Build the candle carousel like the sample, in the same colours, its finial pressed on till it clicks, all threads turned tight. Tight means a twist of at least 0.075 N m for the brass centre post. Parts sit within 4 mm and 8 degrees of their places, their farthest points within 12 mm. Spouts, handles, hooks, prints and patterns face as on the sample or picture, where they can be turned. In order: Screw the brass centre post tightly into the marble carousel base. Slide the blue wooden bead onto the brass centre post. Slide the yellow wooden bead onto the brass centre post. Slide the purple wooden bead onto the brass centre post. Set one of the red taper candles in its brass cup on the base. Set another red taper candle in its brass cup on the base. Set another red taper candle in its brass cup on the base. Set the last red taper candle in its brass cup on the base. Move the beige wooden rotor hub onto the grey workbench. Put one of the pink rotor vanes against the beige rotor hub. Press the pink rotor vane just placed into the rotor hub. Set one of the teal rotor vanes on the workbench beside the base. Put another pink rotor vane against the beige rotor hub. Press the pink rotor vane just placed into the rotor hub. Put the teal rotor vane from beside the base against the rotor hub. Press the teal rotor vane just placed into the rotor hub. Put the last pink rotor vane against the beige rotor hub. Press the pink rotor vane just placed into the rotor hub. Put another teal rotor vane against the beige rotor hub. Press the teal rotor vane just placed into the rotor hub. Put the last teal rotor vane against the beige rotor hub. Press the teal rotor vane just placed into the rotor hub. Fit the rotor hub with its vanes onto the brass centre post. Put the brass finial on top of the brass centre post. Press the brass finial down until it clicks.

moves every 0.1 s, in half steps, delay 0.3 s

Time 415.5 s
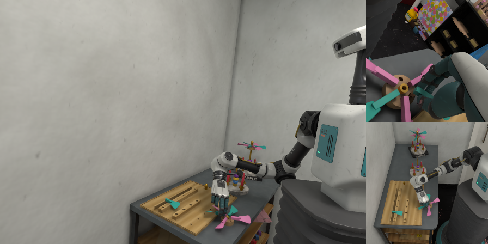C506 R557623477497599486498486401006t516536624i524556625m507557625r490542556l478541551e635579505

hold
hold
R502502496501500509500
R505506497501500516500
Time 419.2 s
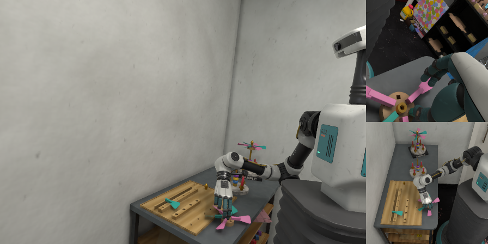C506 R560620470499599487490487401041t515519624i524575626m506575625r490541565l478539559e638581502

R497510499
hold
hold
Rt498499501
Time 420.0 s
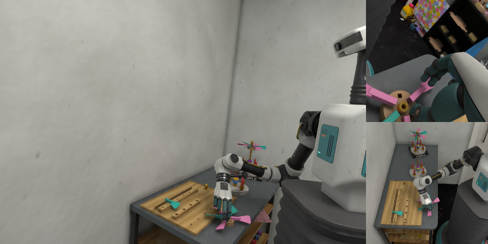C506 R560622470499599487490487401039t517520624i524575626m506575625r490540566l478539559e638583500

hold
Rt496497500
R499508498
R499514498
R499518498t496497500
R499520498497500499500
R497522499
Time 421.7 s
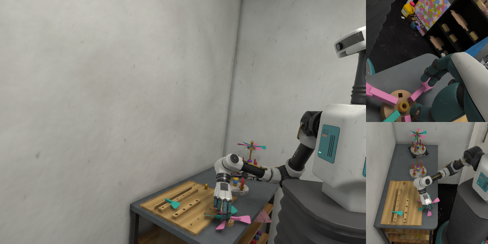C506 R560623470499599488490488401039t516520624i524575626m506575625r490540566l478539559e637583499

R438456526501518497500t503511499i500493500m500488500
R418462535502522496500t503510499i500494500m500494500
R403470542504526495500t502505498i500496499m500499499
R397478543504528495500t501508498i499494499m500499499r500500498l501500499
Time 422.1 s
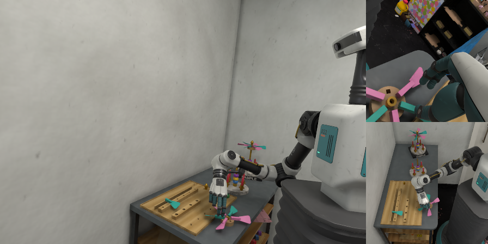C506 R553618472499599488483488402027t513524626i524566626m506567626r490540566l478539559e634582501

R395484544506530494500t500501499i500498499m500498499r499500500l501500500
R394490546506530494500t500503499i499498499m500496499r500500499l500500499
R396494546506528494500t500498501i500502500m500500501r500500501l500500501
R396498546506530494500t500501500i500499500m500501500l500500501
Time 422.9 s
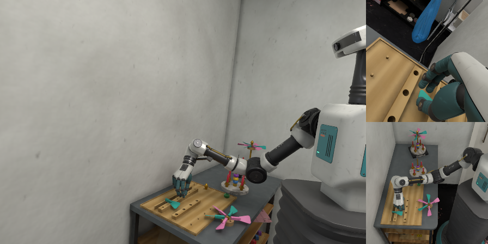C506 R511612492505600492445496417013t515533624i523560625m506562625r490540566l479539560e597576493

R468506514503510501500
R487502506503504501500
R498498501503502501500
hold
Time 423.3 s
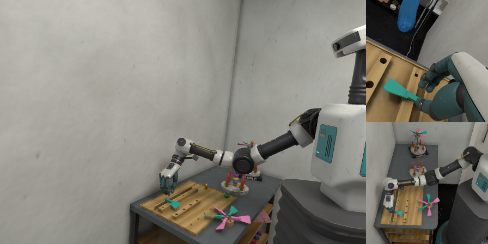C506 R496615498507599492434499425015t515532625i523561626m506562625r490540566l479539559e580565489

hold
hold
hold
hold
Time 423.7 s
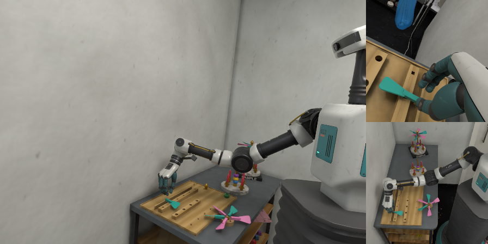C506 R495615499507600493433499426015t515532625i523561626m506562625r490540566l478539559e578563489

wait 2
Rt500499500i500503500m500499499
Rt500490502i500513503m499492494
Rt499474502i498527502m499482476
Rt500466500i495535499m500481459
Rt500467497i493530496m501491460
Ri495516497m501499477
Rt500488497i496508497m500500491
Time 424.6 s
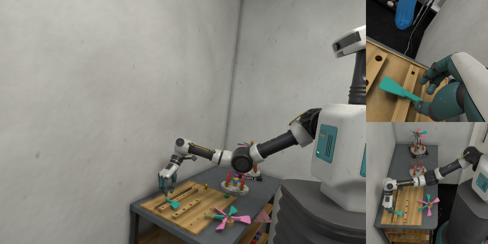C506 R495615499507600493433499426027t515522626i523574628m505553617r490540566l478539559e578563489

Rm500500495
hold
hold
hold
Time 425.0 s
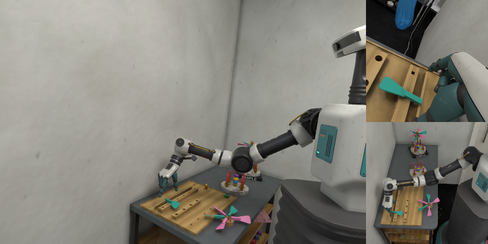C506 R495615499507600493433499426068t515490624i517604625m506543578r490540566l478539559e578563489

R502498499502500503500t501506501i500498500
R502498499505500504500t501516501i500489500
R502502499506500506500t501516499
R499504498507500507500t500513495
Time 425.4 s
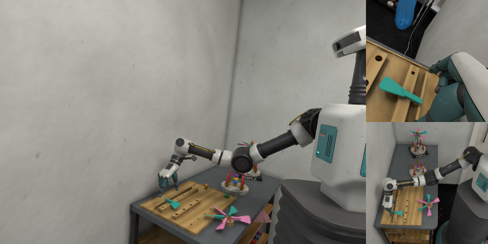C506 R495615499507600493433499426070t515488623i515601625m506543574r490540566l478539559e578563489

R499506498507500507500t500511488i500493489
R500504500506500506500t500511484i500488482
R500502500t501512487
Rt501513493i501491491
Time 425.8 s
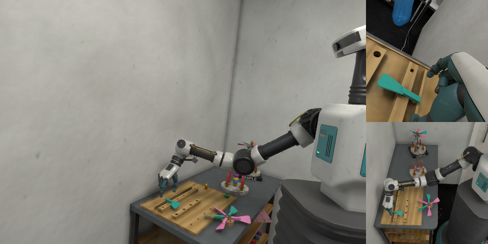C506 R495616500502600498433500426046t516506621i515590625m506543574r490540566l478539559e580565488

Ri502490498
Rt500504500i501490500
Ri501495500
Rt500499500i500497500
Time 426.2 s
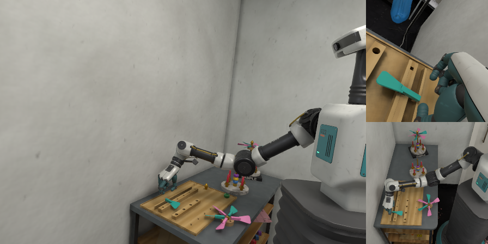C506 R494617500500600500433500426023t517521607i516575608m506543574r490540566l478539559e581567488

hold
Rt500503500
Rt500500499
Rt500503500
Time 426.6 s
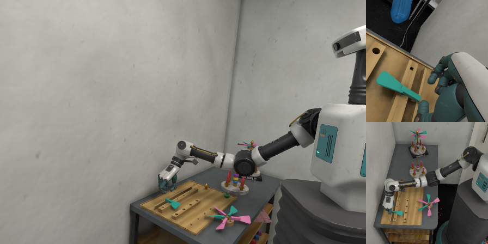C506 R494617500500600500433500426017t517523607i517568608m506543574r490540566l478539559e581567488

Rt500501499i500498499r500500499
R502500496t501504499i501495498m500500497r500500497l501500498
R502512496t500502500i500499500m500501500r499500500l501500500
R502526496i500501501r500500501
R502536499m500500502
R502536499i500499500l500500501
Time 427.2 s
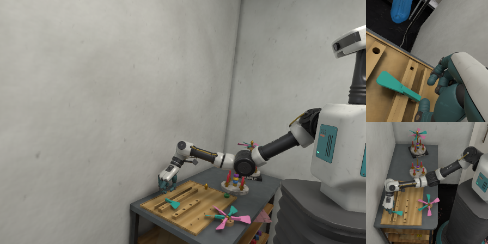C506 R494618500500600500433500426012t517527606i518564607m506543573r490540565l479539558e581567488

R503526498t500502499i500496499m500500498r500500498l500500499
R503512498t501501500i500499500m500501500r499500500l500500501
R503504498t501504499i501497499m500500499r500500499l500500499
Rt501501500i500501500m500500501r500500501l500500501
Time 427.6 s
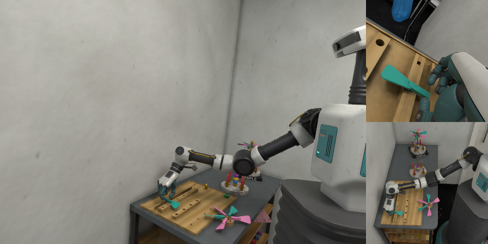C506 R494626500501600499433500426012t517528606i518565608m506543574r490540566l479539559e579566486

hold
Rt500503501i500496501m500500501
hold
Rt499504500
Rt500503500i501494500
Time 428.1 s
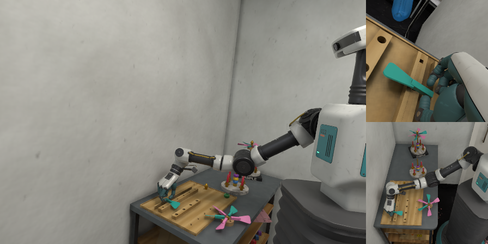C506 R494627500500600500433500426009t518530606i518564607m506544574r490540566l479539560e579566486

Ri501494500
Rt500499500
Rt500499499i500499499
Rt500502498i500498497m500500498r500500498l500500498
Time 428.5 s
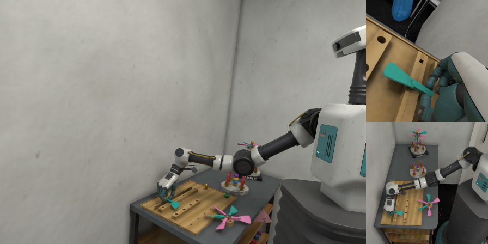C506 R494627500500600500433500426002t517534606i518559608m506543574r490540566l479539560e579566486

Rt500504498m500500497r500500497l501500497
Rt501505498i501496498m500500497
Rt501503499m500500497r500500497l501501497
Rm500500497r500500497
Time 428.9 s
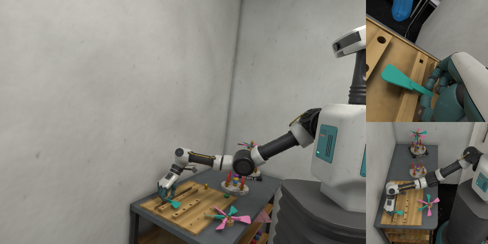C506 R494627500500600500433500426002t517533606i519556608m506544574r490540566l478539560e579566486

Rt500503499m500500497l500500498
R502494496m500500497r500500497l500500498
R501490497
R502484499m500500497r500501498l500501498
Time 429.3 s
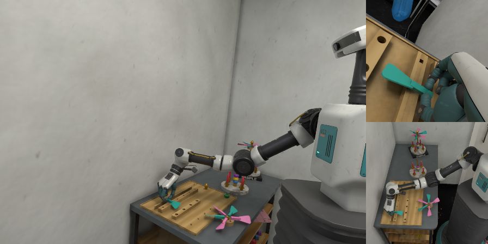C506 R494627500500600500433500426000t518534606i519556608m506544570r490540562l479540556e579566486

R503478498
R503474498
R503474498m500501499r500501499l500501499
R503476498
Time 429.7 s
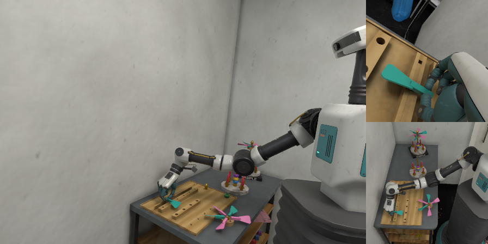C506 R494626500500600500433500426000t518535606i519556608m506544567r490540559l479540554e579566486

R503480498
R501486497
R501492497
hold
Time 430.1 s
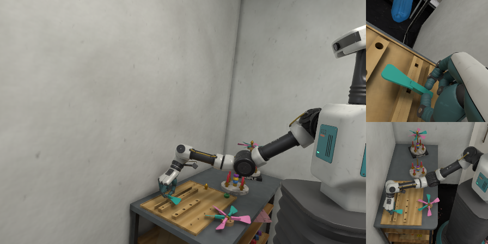C506 R494622500500600500433500426000t518535606i519556608m506544565r490541558l478541552e580567487

hold
R511490495500502500500t500504498i500495498r499501499
R522484490t500505498m500500499l500500499
R541480483500506500500i501494497
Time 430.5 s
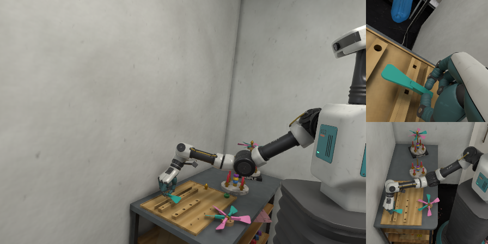C506 R494621500500600500433500426001t518535606i519556608m506545565r490541558l478541552e580567487

R558474476500508500500t501506498r500501499
R579474468500510500500m500500499r500501499
R589472464499512498500
R597476458497512499500
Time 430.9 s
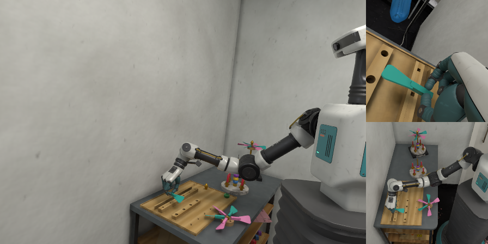C506 R500618498500600500430500428000t517535606i519555608m506545564r490542557l478541551e586572488

R597480458497512499500
R600486456499512498500
R600488456499512498500
R601492458499512498500
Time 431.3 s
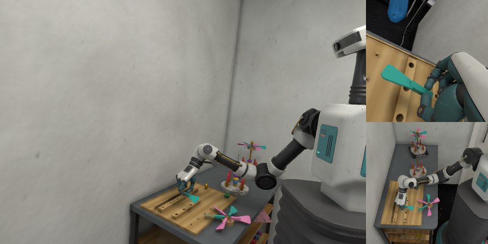C506 R519613490500600499425500434000t518535606i519555608m506545563r490543556l478541551e608582492

R601496458499512498500
R597498458497512499500
R596502457497512499500
R589508461499512498500
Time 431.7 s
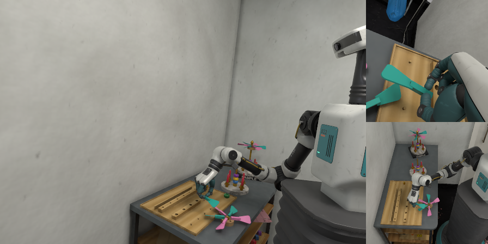C506 R540611482501600499419500442000t518535606i519555608m506545563r490543556l478541551e632584497

R581514464499510498500
R562520471499508498500
R542520480499506498500
R521518489
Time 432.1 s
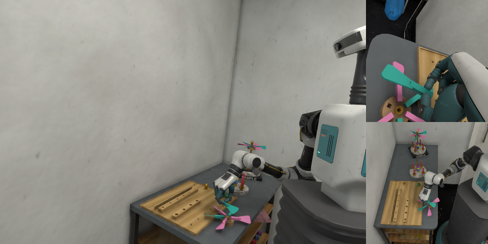C506 R560613474501600498414499449000t518535606i519555608m506545563r490543556l478541551e654581498

R506512494
R498506497
hold
hold
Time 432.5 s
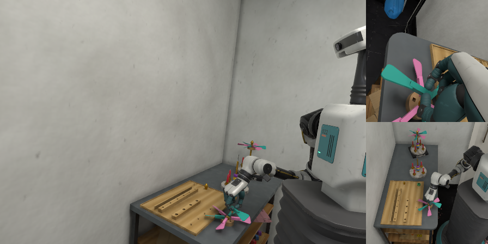C506 R568617470501600497412500452000t518535606i519555608m506545563r490543556l478541551e666580492

hold
hold
hold
R493500497
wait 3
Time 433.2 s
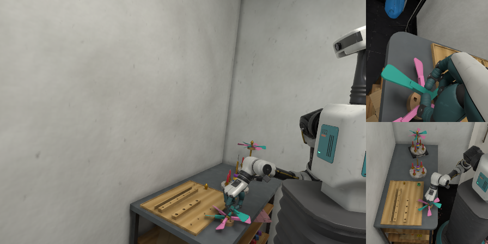C506 R568617470501600497412500452000t518535606i519555608m506545563r490543556l478541551e666581491

R496510498
R496522498500502500500
R496530498
R498528497499502498500
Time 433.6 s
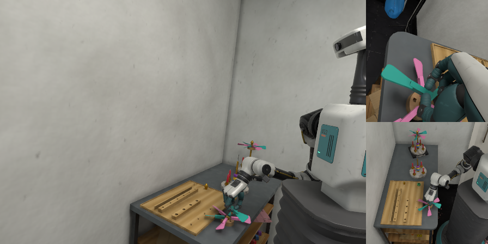C506 R568618470501600497412500452000t518535606i519555608m506545563r490543556l478541551e665582490

R498522497
R497512499
hold
R499500498
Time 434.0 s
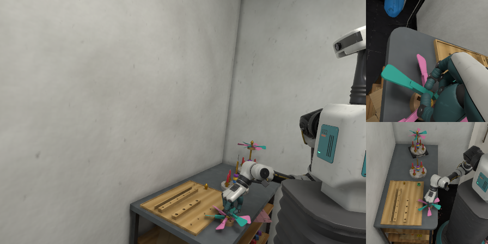C506 R568623470502600497412500453000t518535606i519555608m506545563r490543556l478541551e666583485

hold
hold
R498498497
R498500497
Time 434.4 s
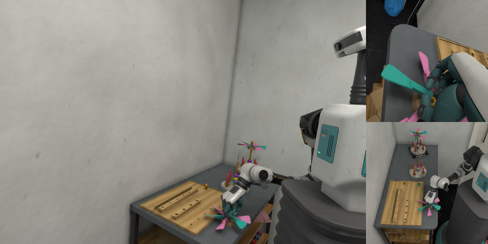C506 R568625471502600497412500453000t518535606i519555608m506545563r490543556l478541551e666584485

R498504497
R499508498
hold
hold
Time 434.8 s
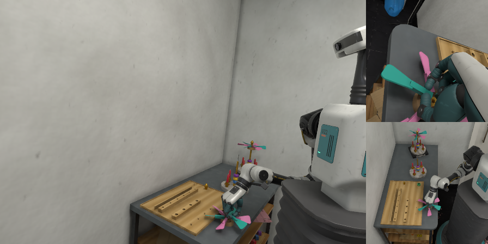C506 R568625470502600497412500453000t518535606i519555608m506545563r490543556l478541551e666584484

hold
R498504497
R498510497
hold
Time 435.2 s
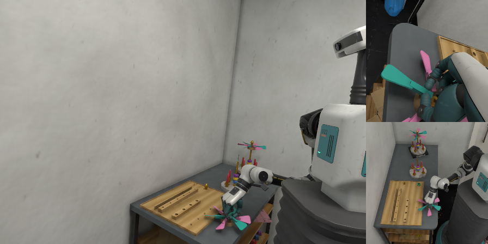C506 R568627470502600496412500453000t518535606i519555608m506545563r490543556l478541551e666584484

hold
hold
R499500498
R498498497t501504498i501495497
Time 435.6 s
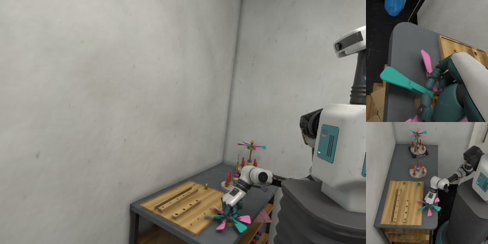C506 R568628470502600497412500453000t518535606i519555608m506545563r490543556l478541551e666585482

R498496497t500501499i500498499
Rt500499500i500501500
Rt500497500i500503500
Rt500495500i500505500
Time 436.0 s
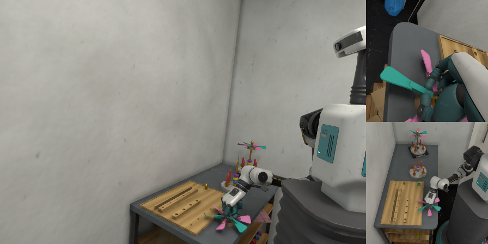C506 R568628470502600497412500453000t518535606i519555608m506545563r490543556l478541551e666585482

hold
Rt500499500i499505500m500499504r500499502l501499502
Rm500500506r500498506l500499503
Rm500500506r500499504l501497504
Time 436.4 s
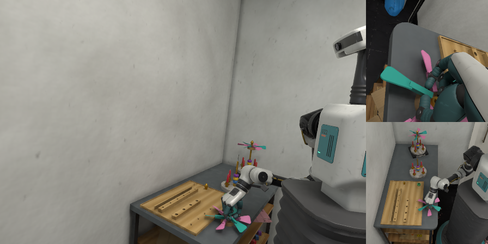C506 R568627470502600497412500453006t518531606i519559608m506545563r490543556l478541551e666585482

Rm500500506r500497504l500499505
R499496498m500499505r500498503
R499488498m500499504r500498503l500500503
R499480498r500500502
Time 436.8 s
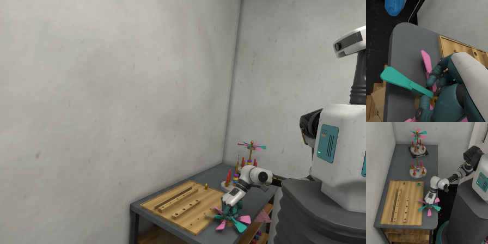C506 R568627470502600497412500453008t518531606i518563608m506544569r490541561l478539555e666585482

R498474497m500500501r500500502l501500502
R496470498r500501501
R496472498r500501501
R499478498r500501501
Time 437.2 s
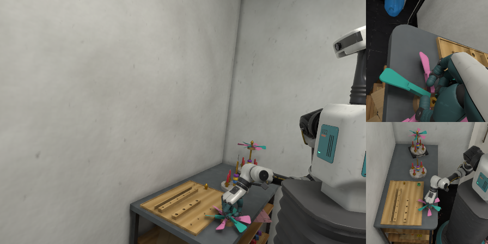C506 R568625470502600497412500453008t518531606i518563608m506543573r490539564l478539558e666584484

R499486498
R498494497
hold
hold
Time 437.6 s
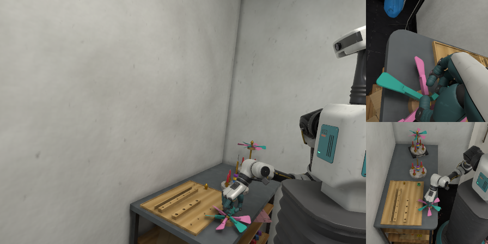C506 R568620470502600497412500453008t518531606i518563608m506543574r490540566l479539560e665583487

hold
Rt500497505i499504506m500500505
Rt500486514i499517515m499505523
Rt501470518i503533516m498529544
Rt500464512i503533509m498554544
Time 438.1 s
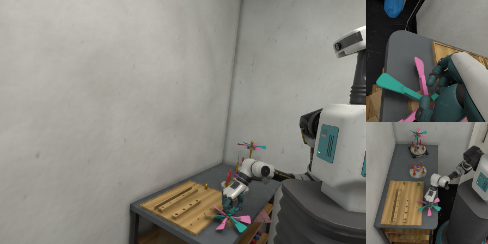C506 R568620470502600497412500453008t518531606i518563608m506543574r490540566l479539560e665583487

Rt499471503i505524501m500552527
Rt497484499i504511499m503538508
Rt497493499i503505500m502517501
Rm501508500
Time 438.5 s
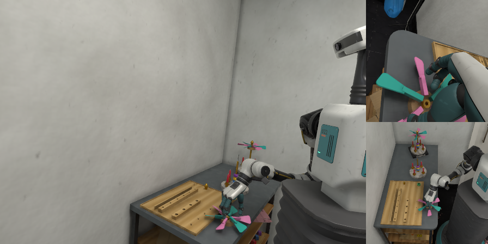C506 R568620470502600497412500453076t518498625i520598625m504579623r490540566l479539560e665583487

hold
Rt500510502i500495501m500494500
R498496497501496502500t500516502i500488501m500488500
R498494497501490502500t500515501m500488500
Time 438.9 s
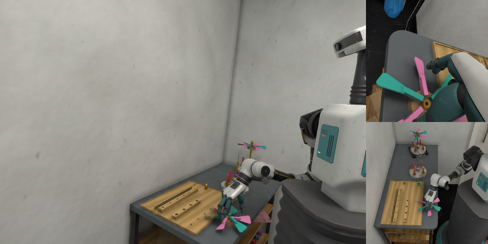C506 R568620470502600497412500453096t515488623i523604625m506606625r490540566l479539560e665583487

R498490497500482500500t500510500m500488500
R497488495502476499500t500509499i501494499m500488500
R496486493503468501500t500512499i501491499m500488500
R496486491501462502500t500512500i500490500m500488500
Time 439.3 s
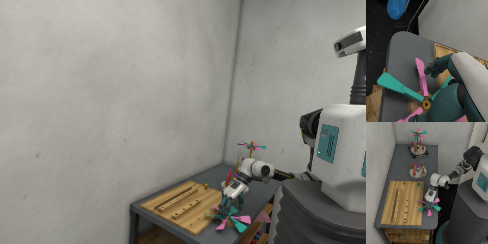C506 R568619470501600497414500449075t516503625i523592626m506594625r490540566l479539560e665582489

R495486489500460500500t500505500i500489500m500490500
R496490486500462500500t500503500i500495500m500495500
R495494484501462502500t500502500i500495500m500496500
R494498483501460502500i500496500
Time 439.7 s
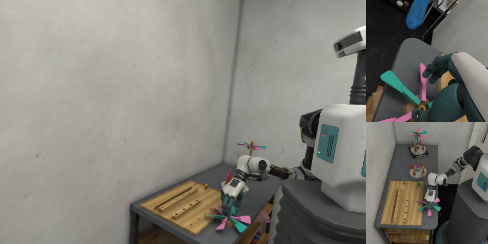C506 R567617469501600498429500430051t515516624i524583626m506580625r490540566l479539560e661580497

R495504484500460500500t500501500i500498500
R496508486500462500500t500506499i500496499m500496499r500500498l500500498
R496508491501466502500t500502500i500498500m500499500r500499500l500499500
R497508492501472502500i500499500m500501500r500500501
